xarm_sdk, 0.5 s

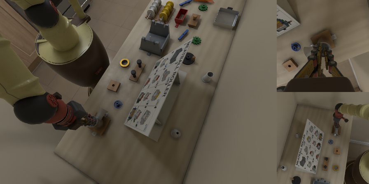R 491 -249 139, 0 1 -100, -21 -98 -1, 7. Base. Camera 755 -143 698, -29 22 -93, 79 61 -10
arm.set_servo_cartesian([491.1, -249.2, 138.5, -179.6, 0.2, -12.4])
arm.set_gripper_position(44)
base.move(0.0, 0.0, 0.0)

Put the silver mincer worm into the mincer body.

arm.set_servo_cartesian([490.8, -249.4, 128.9, -179.6, 0.1, -12.4])
arm.set_gripper_position(0)
